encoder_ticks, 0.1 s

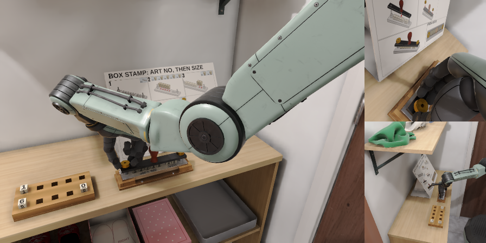R joints -57 32 61 -33 -106 108, 479 408 70, -2 2 -100, 55 -83 -3, 25, tips 20 33 148, 31 78 150, 8 76 148, -13 52 68. Torso joints 736. Camera -139 291 508, 89 -6 -45, -6 -100 3
1398,2411,2736,1668,844,3277,25,20,33,148,31,78,150,8,76,148,-13,52,68,736

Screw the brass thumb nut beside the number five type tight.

1392,2336,2860,1639,922,3084,26,20,33,149,31,79,150,8,77,148,-13,52,68,736
